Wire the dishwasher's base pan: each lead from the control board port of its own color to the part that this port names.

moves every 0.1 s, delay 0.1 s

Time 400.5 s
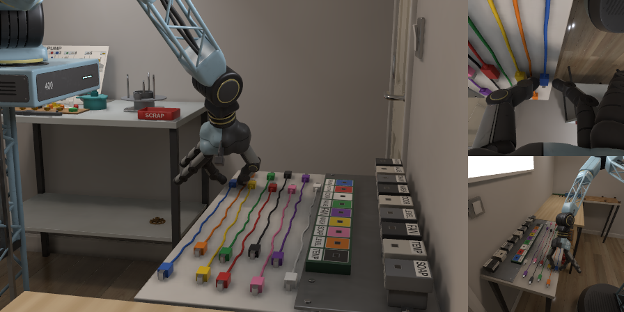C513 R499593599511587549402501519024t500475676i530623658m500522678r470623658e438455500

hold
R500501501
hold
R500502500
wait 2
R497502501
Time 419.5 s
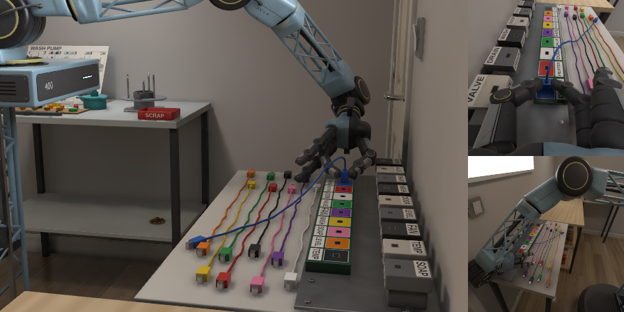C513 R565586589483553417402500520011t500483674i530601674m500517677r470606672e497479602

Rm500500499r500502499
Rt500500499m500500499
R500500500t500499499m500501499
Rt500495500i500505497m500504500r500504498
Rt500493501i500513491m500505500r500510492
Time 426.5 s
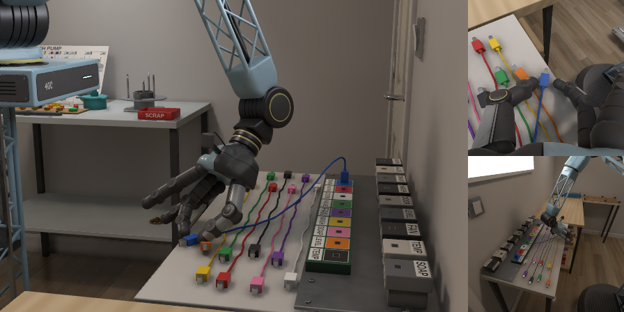C513 R484594509454573450429503570028t500473676i530624657m500524678r470625657e463442532

Rt500499500
Rt500501500
Rt500505500m500496500
Rm500495500
Rt500506500
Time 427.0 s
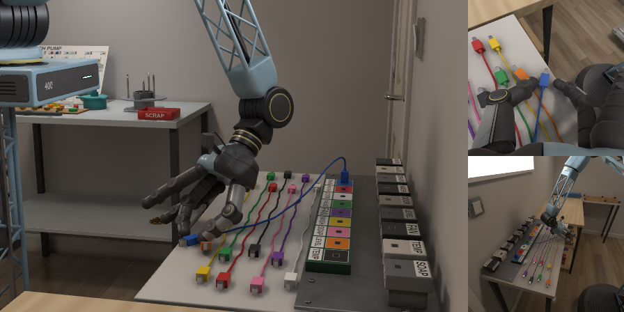C513 R484594509454573450429503570028t500474676i530624657m500524678r470625657e463442532

Rt500507499m500495500
Rm500495500
Rt500507499m500495500
Rm500495500
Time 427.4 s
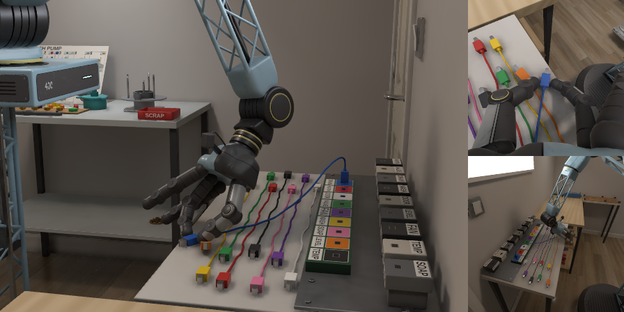C513 R484594508454573449429504570019t500476677i530624657m500518678r470625657e463442532

Rm500495500
Rt500505498m500495498r500499501
Rt500510496i500495504m500488495r500495504
Rt500515494i500493506m500481491r500493506
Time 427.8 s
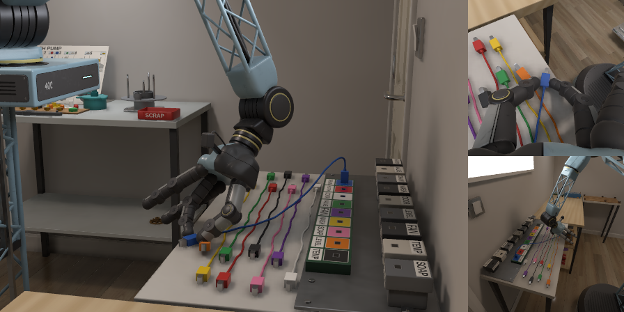C513 R484594508454573450429503570016t500477677i530624657m500516679r470625657e463442532

Rt500516495i500493506m500481492r500493506
R498502501i500492506r500492506
R498499501i500492506r500492506
R501491500503499500500i500492506r500492506
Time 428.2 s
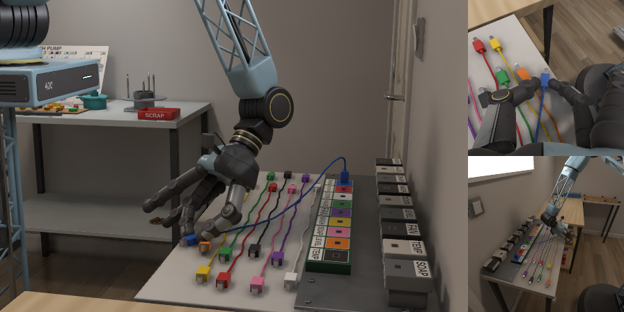C513 R484594508454573450429504570013t500478676i530618663m500514677r470618662e463442532

R506480500505499498500i500492505r500492505
R514469502508498496500t500512495i500492505m500482492r500492505
R521461502511496494500t500508497i500493504m500488495r500492505
R527457503514495492500t500507498i500492504m500490496r500492504e462467490
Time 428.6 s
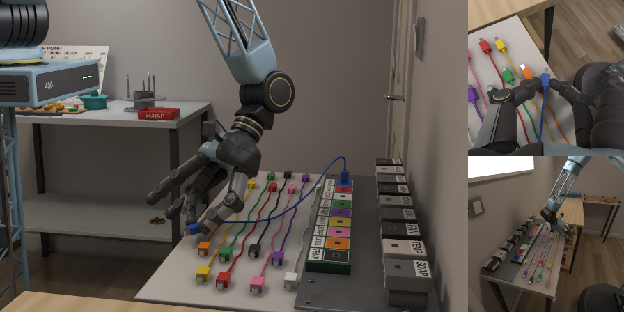C513 R487587509457577454427501569012t500480676i530607670m500515678r470607670e457435531

R531456504515494491500t500508497m500487495e460471487
R536459506516494491500t500509497i500494503m500485494r500496502e465479487
R541466509517493491500t500510496i500495502m500483493r500495502
R545473512517493490500t500512496i500495502m500481492
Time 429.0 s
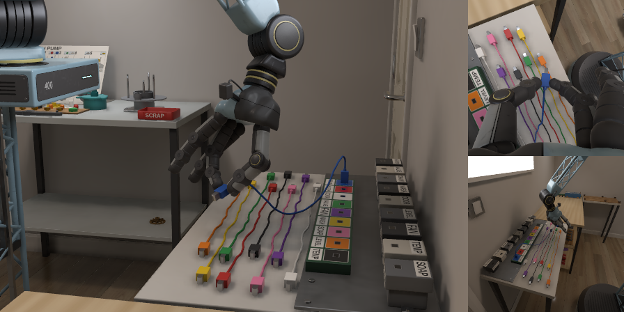C513 R500569511470590468422496562013t500480676i530599674m500516678r470599674e442423527

R549480514517494490500t500513495m500479491
R551484516517494491500
R552487518517494491500
R550488519517494490500
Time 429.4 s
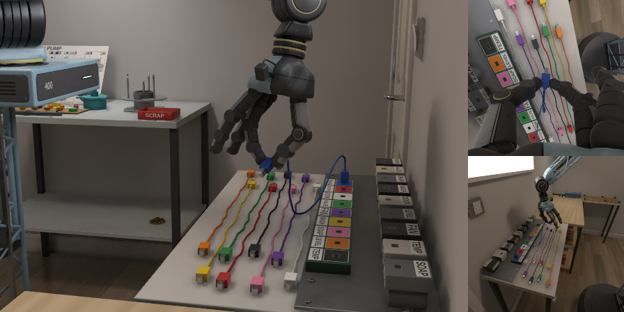C513 R520560518484598488415493553012t500480676i530595676m500516678r470595676e437425520

R548490522517494490500
R545494525517494490500
R541498529517493490500
R538501532518493489500
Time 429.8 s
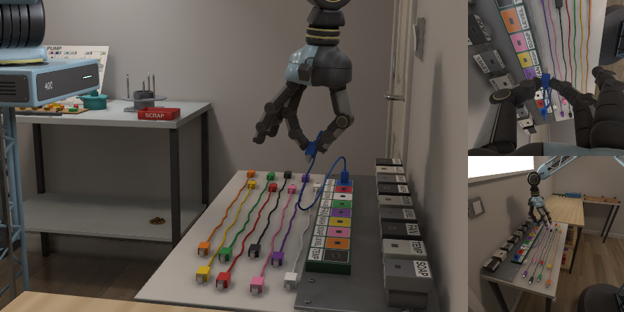C513 R540555527496599510410492543012t500480676i530595676m500516678r470595676e439435512

R536502533518494490500
R535503533518494490500
R535503534518494490500
R535504534518494490500
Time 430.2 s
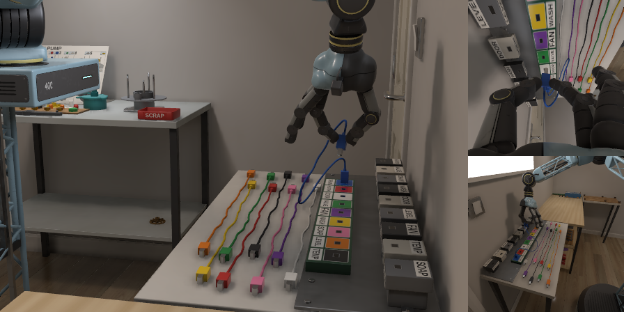C513 R555555541507594534406495533012t500480676i530595676m500516678r470595676e442450505

R536506532518494490500
R536512530517494490500
R534517527517494490500
R530522522515495492500
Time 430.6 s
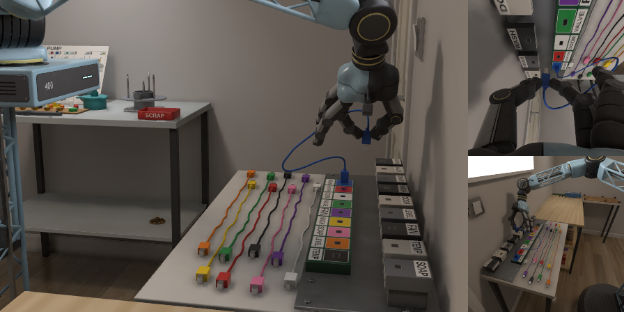C513 R570557554515581556403501524012t500480676i530595676m500516678r470595676e449471501

R524525516512496493500
R515524510508498495500
R507521506e503536499
R502516502502500499500t500511496m500483493r500499500e500529498
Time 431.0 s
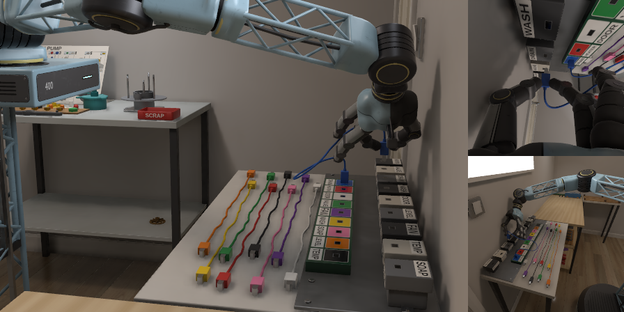C513 R579564561517570570402506518012t500480676i530595676m500516678r470595676e456492503

R501512501t500507498m500488496r500499501e498520498
R501506500t500506498m500490496e499510499
Re499503499
hold
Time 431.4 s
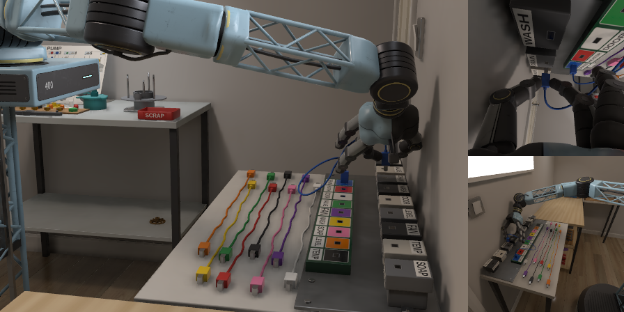C513 R581570562518568572402507518013t500480676i530595676m500516679r470595676e456500502

Ri500501500r500500499
hold
hold
hold
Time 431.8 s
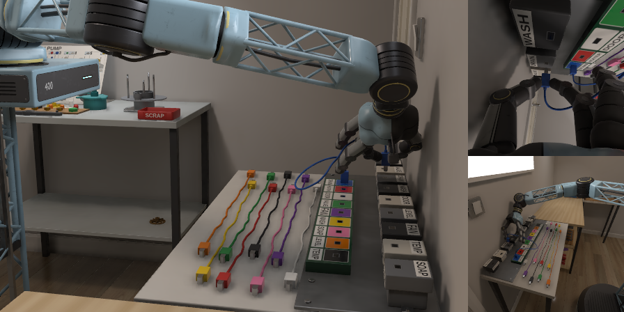C513 R581571562518568571402507518013t500480676i530595676m500516679r470594676e455501502

hold
hold
R500502502e498504498
R500504503500501499500
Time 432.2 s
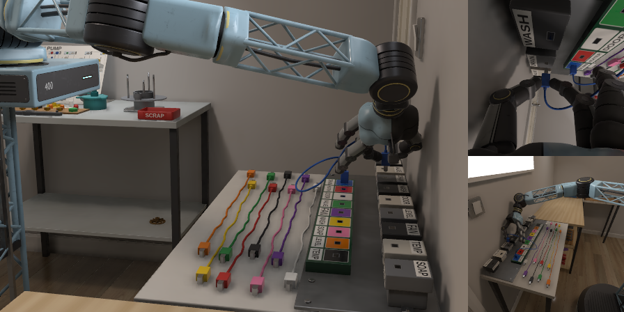C513 R581571562518568571402507518013t500480676i530596676m500516679r470594676e455501502

R501506505e496511498
R501507504499501499500e496512498
R500508504
R500508502
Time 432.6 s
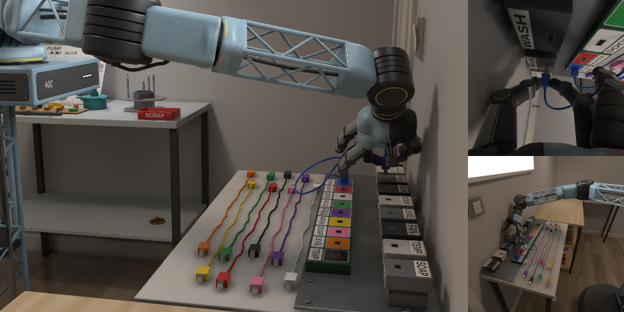C513 R581573564520568571402509519013t500480676i530596676m500516679r470594676e455504502

R500504501
R500503500
hold
hold
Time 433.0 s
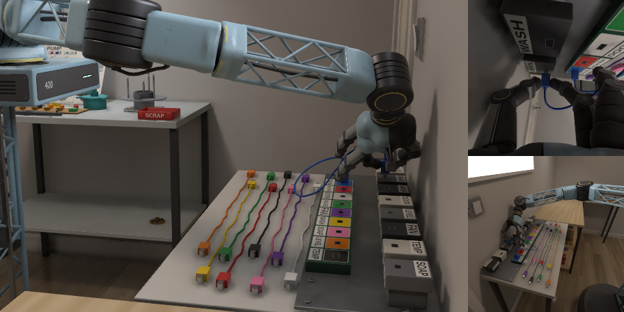C513 R581575564520568571402509519013t500480676i530596676m500516679r470594676e455506502

hold
R500500500
R500501500
R500502500
hold
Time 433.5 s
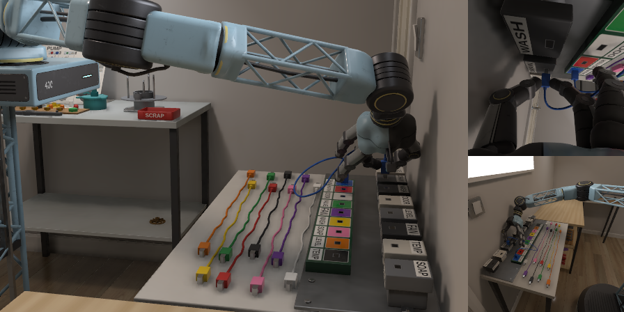C513 R581576564520568571402509519013t500480676i530596676m500516679r470594676e455506502

hold
R500501501
hold
Rm500488496r500501500
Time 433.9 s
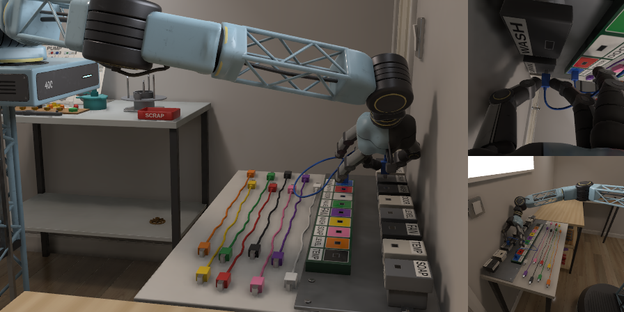C513 R581576564520568571402509519013t500480676i530596676m500516678r470594676e455506502

Rt500508497m500487495
Rt500509497i500499500m500485494
Rt500511496m500483493r500499501
Rt500512496m500481492
Rt500515494i500501500m500476489
Rt500518492m500471486
R501501500t500519492m500470485
R501503500t500516493i500499500m500473487
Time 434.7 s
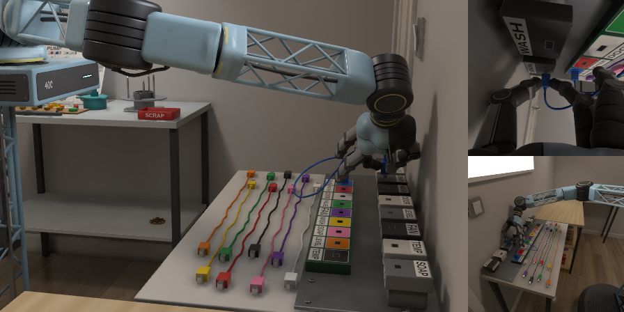C513 R581576564520568571402509519012t500481675i530596676m500516678r470595676e455507502

R502504500t500514495i500498500m500477490
R501505501t500516494m500474488
R501504501t500518493m500471486
Rt500519492i500501500m500470485
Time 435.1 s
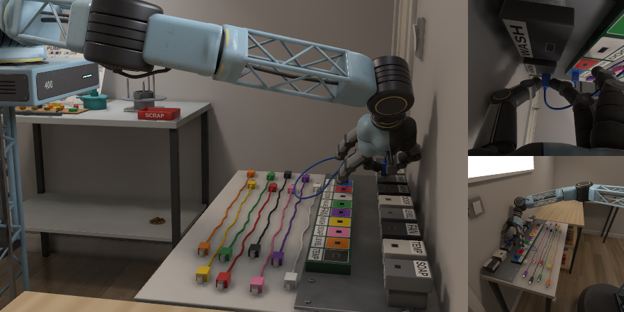C513 R581577564519568571402508519012t500481675i530594676m500516678r470595677e455507502

hold
R501503501
hold
hold
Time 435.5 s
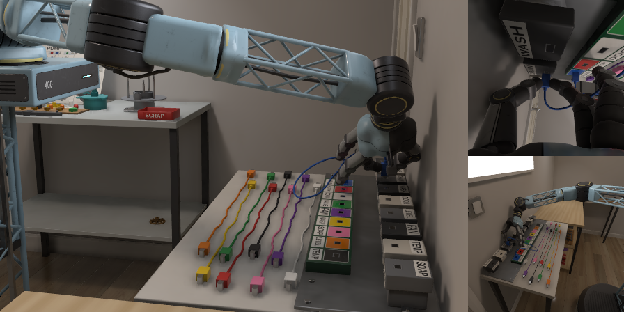C513 R581577564519568571402508519012t500481675i530595676m500516678r470595677e455507502

R501504501t500527487i500501500m500459476r500501499
R501506502t500530484m500454471
R501508503t500531484i500499500m500453470
R502509503i500499500
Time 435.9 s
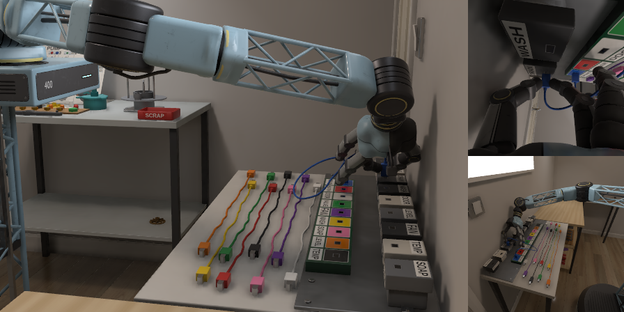C513 R581578565520568571402509519011t500481675i530596676m500515678r470595676e455508502

R502511504r500499500
R502512505
R502512505
R502513505
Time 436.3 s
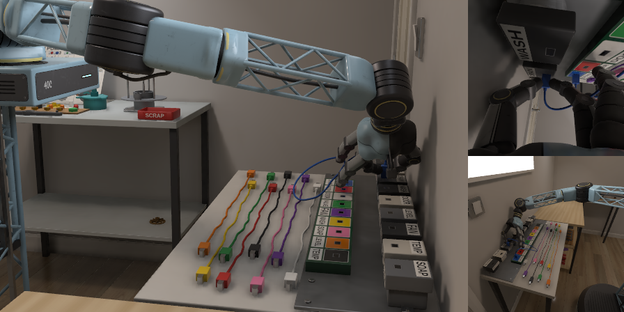C513 R582579565520568571402509519011t500481675i530595676m500515677r470594676e456509503

hold
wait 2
R501510504
R501508503
R501504502
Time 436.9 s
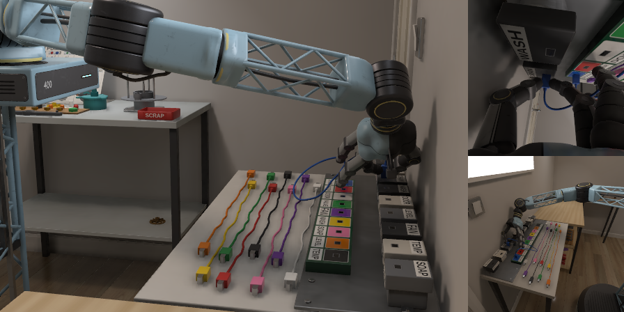C513 R582579565520568571402509519011t500481675i530595676m500515677r470594676e456509503

R500501501500500500500
R500500501
R500499501
hold
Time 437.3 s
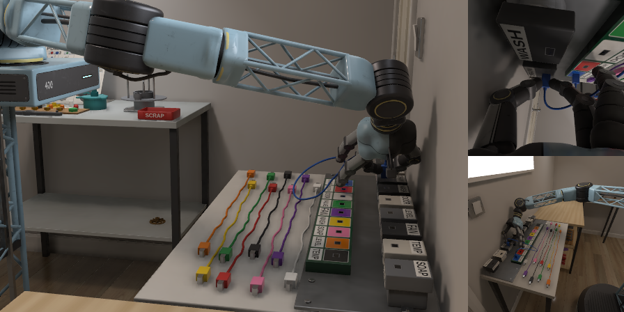C513 R582578565520568571402508519011t500481675i530595676m500515677r470594676e455508502

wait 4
Rt500528486i500503499m500458474r500503499
Rt500514493i500514493m500476488r500515493
R500499500t500498499i500517491m500500498r500524486
Rt500492501i500521487m500509501r500521487
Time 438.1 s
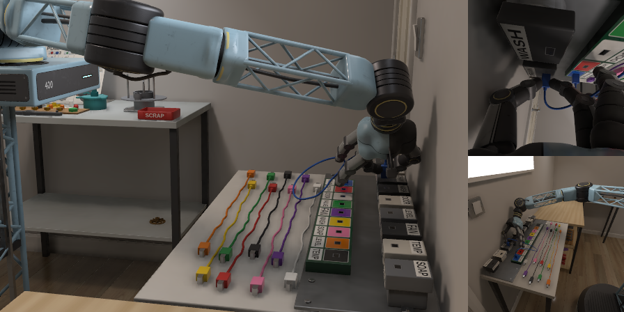C513 R582578565520568571402508519011t500481675i530599675m500515678r470598674e455508502

Rt500492501i500516489m500511501r500516489
Rt500492501i500512490m500511501r500510492
Rt500493500i500508493m500504500r500506495
Rt500493500r500503497
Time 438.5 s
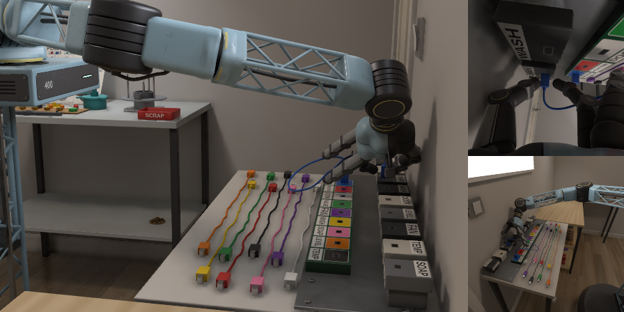C513 R581578565520568571402509520025t500476676i530620661m500525678r470622660e455508502

R502498498t500493500m500498500
R502496496
R501490493t500493501
R501484489
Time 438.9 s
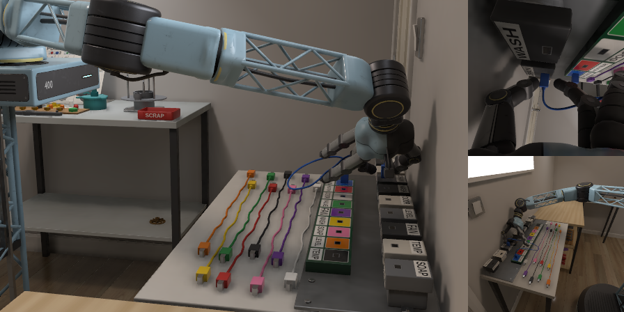C513 R581578565520568571402509520027t500475675i530623658m500525678r470624657e454508502

R500476486t500493501
R500468486
R498461488
R496457494
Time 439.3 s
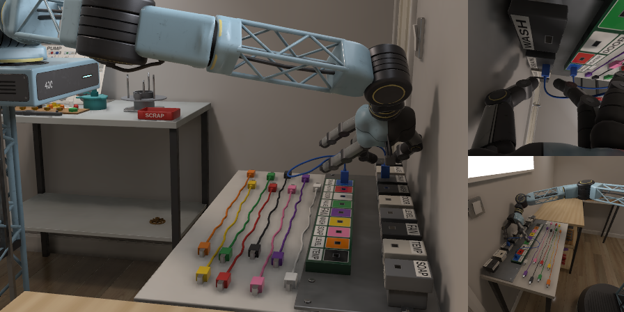C513 R580570561521568571402509520028t500473676i530623658m500525678r470624657e452503500

R490461504499499501500
R480469516498499502500t500498500
R470480526497499502500t500503500
R463490533496499502500t500505499
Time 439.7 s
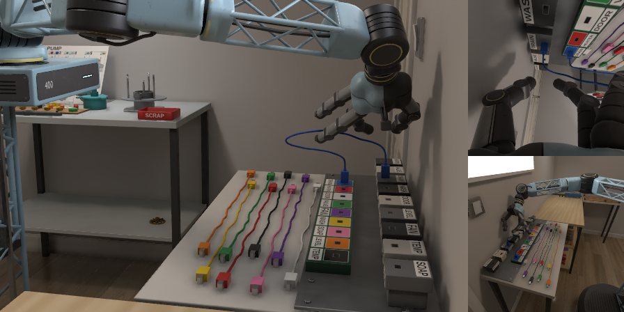C513 R576554562520569570402508520033t500468676i530623658m500525678r470625657e448493497

R458497537496499502500
R456499539496500503500t500503500
R456499539496500503500e484466497
R456500539496499503500
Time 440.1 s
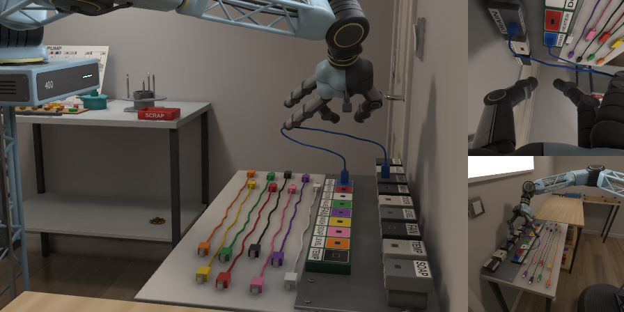C513 R559552577518573565402507519029t500472676i530623658m500525678r470625657e440481492

R456500539496499503500
R456499539496499502500
R457500539496499502500
R458502538496499503500
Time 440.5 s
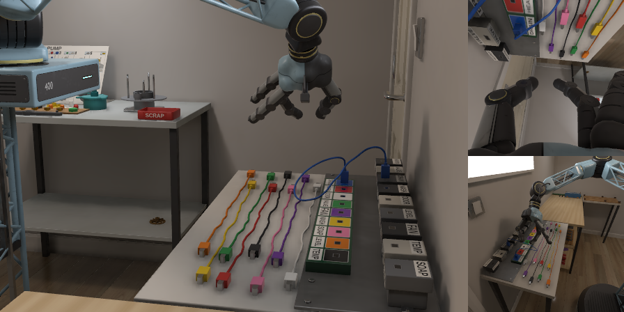C513 R541552593516578561402505519029t500473676i530623658m500525678r470625657e435466493

R460509536496500503500
R464519533496500503500
R468529530496499502500
R472538526495499502500
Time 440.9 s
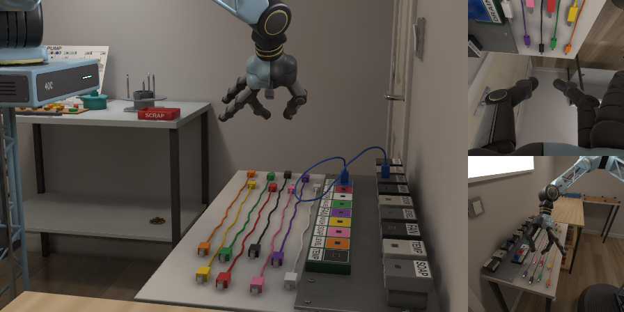C513 R526555606514581556402504519029t500473676i530623658m500525678r470625657e436453499

R475543522496500502500
R479544520496500502500
R484541515497500502500
R489535510e525497523
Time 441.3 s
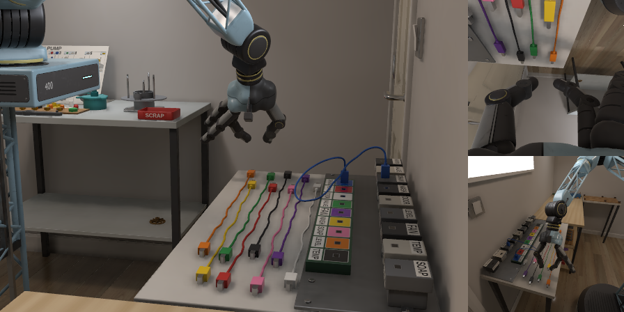C513 R514571617511585552402502518029t500473676i530623658m500525678r470625657e446449508

R494526505498500501500e518499517
R498516501
R500508500
R500503499
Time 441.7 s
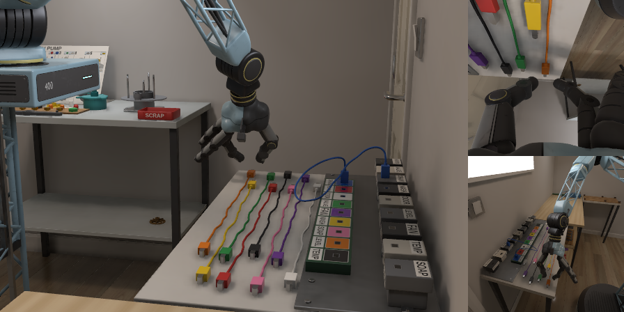C513 R510585621510587549402501518029t500473676i530623658m500525678r470625657e453449515

hold
hold
hold
hold
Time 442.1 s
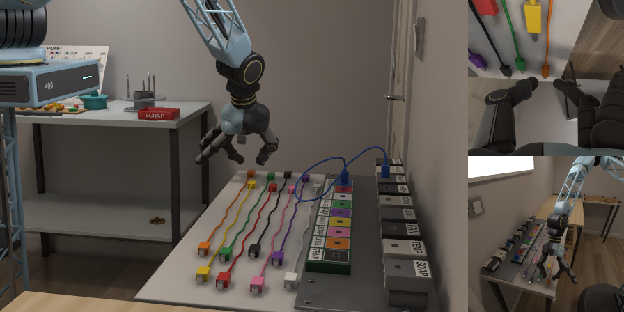C513 R510586620510587549402501518029t500473676i530623658m500525678r470625657e454450515

R500505500503501499500
R500510500505501499500
R500515499505501499500
R500515499504501499500
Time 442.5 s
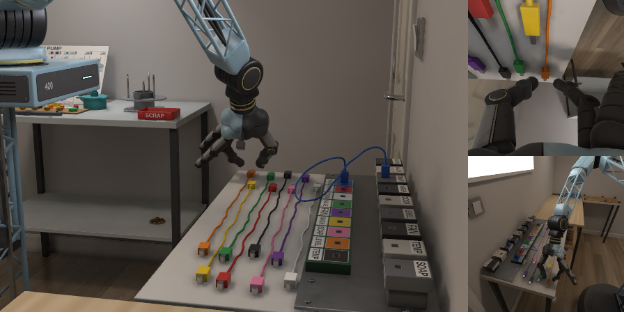C513 R510588621511585552402501519029t500473676i530623658m500525678r470625657e453453513

R499513501
R500509500
R500506500
R500504500
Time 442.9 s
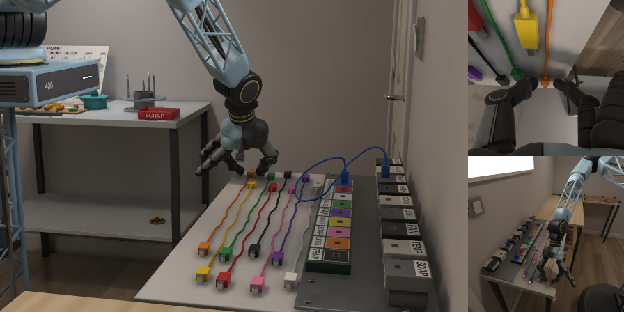C513 R511593620512583555402501520028t500473676i530623658m500525678r470625657e454459510

R499503500
hold
hold
R499503500
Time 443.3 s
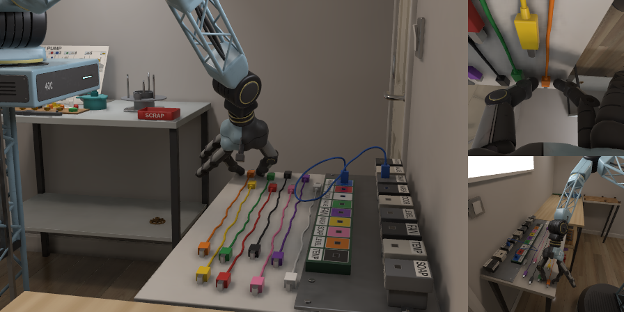C513 R511594620513583555402502520028t500473676i530623658m500525678r470625657e454459511

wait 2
Rt500503500m500497500
Rt500505500m500495500
hold
Rt500505500m500495500
Rt500506500m500495500
